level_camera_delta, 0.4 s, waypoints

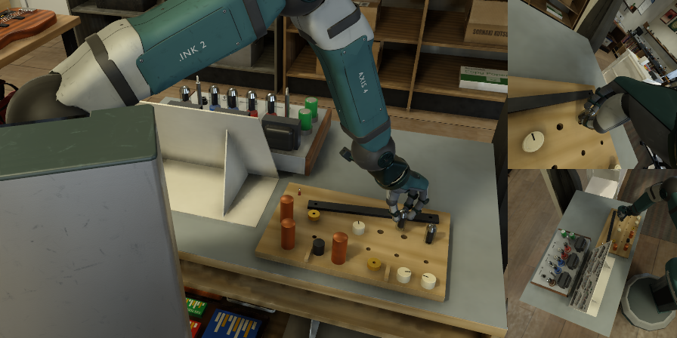R 290 692 782, 0 100 0, 90 0 43, 14, tips 15 33 124, 24 62 126, 7 62 125. Base. Camera 767, -2 59 81, 100 3 0

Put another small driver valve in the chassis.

R436454592500479499486t501509497i499496499m500497499 B500500500
